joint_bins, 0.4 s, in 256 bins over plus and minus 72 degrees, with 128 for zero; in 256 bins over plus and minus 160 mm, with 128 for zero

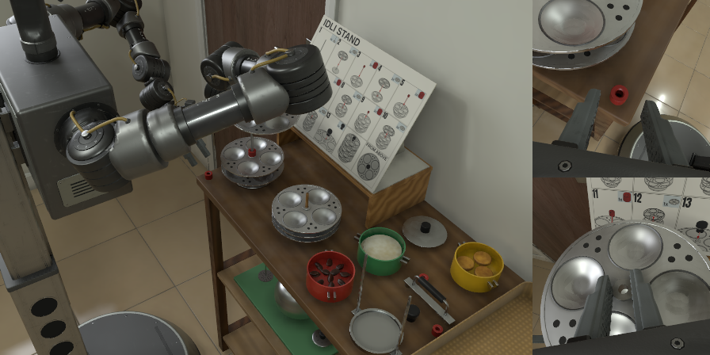R joints 110 22 -107 133 -62 -42 -12, 522 -65 1123, 67 37 -65, 48 -88 1, 19. L joints 79 41 -123 129 -9 -30 -106, 396 80 918, 24 -67 -70, -94 -35 0, 42. Torso joints 806. Base. Camera -102 -1129 1962, 39 65 -65, 86 -51 0

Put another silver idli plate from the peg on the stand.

131 105 124 120 119 127 154 0 128 127 128 128 128 128 129 97 128 128 128 128
